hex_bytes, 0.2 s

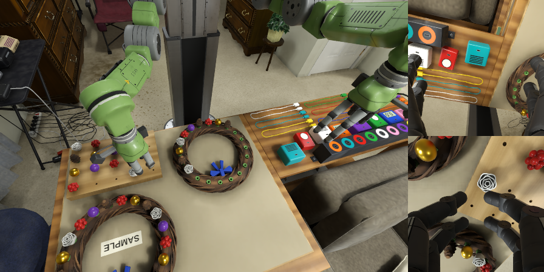R -166 512 259, 1 100 0, -70 1 71, 19, tips 19 -18 147, 18 18 147, -18 18 147, -18 -18 146. L 406 370 325, 0 100 0, -88 0 -48, 126, tips 18 74 147, 18 -74 147, -18 -74 147, -18 74 147. Base. Camera 627, 5 81 59, 100 -6 0

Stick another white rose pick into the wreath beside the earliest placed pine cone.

8D989B894800800800D7D800800800800800800800800800800800800800800800800800800000800800800800800800800800800800800800800800800
